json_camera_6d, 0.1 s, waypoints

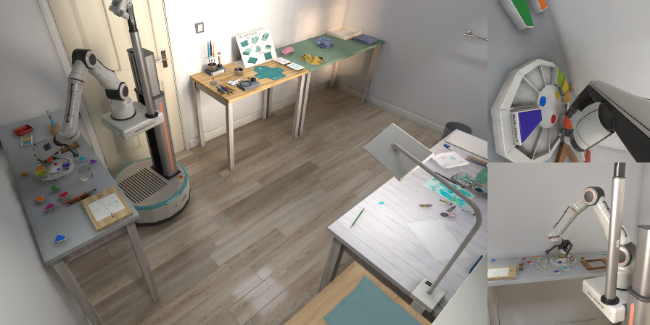R -1123 -17 1838, -40 27 87, -78 39 -48, 14, tips 21 43 176, 22 91 177, 9 64 89, -15 61 79, -31 60 72. Base. Camera 1196, 0 -77 -64
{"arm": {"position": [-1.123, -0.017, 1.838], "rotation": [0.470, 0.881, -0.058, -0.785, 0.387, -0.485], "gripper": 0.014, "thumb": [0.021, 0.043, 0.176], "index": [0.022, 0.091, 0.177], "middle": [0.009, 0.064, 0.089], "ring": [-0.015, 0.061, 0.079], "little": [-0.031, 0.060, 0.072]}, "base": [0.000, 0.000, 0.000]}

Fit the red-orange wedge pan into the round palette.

{"arm": {"position": [-1.123, -0.016, 1.837], "rotation": [0.501, 0.855, -0.132, -0.785, 0.386, -0.484], "gripper": 0.000, "thumb": [0.022, 0.053, 0.174], "index": [0.023, 0.083, 0.175], "middle": [0.009, 0.064, 0.090], "ring": [-0.015, 0.062, 0.079], "little": [-0.030, 0.059, 0.073]}, "base": [0.000, 0.000, 0.000]}
